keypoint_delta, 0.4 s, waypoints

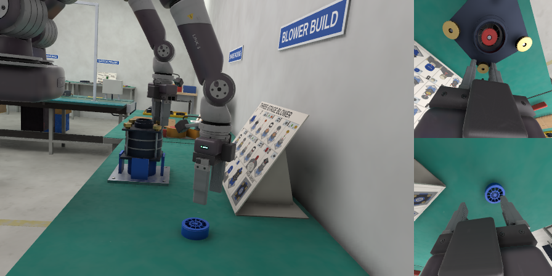R 26 240 652, -1 100 0, -40 0 -92, 77. L -141 150 1029, 0 100 0, -74 0 67, 31. Base. Camera 326, 2 18 98, 100 -9 0

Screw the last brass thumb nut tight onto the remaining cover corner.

R499500500 L500499499487501455511500548 B500500500
